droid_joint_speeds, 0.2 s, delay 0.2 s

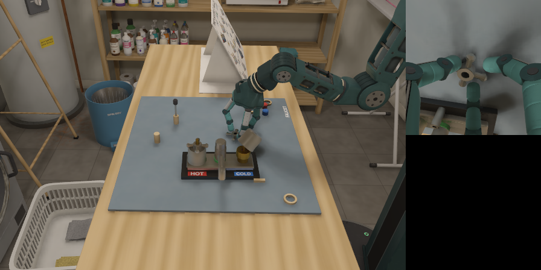R joints -16 7 107 -16 -69 -145, 498 101 28, 15 14 -98, -95 28 -11, 33, tips 0 -25 152, 19 11 151, -23 13 152. Torso joints 774. Base. Camera 390 1001 680, 19 -78 -60, -97 -25 1

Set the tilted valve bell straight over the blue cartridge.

[-0.01, 0.03, 0.37, -0.02, -0.33, 0.02, 0.74, 0.000, -0.016, 0.000, 0.015, 0.008, 0.002, -0.006, 0.004, 0.000, 0.000, 0.000, 0.000, 0.00]
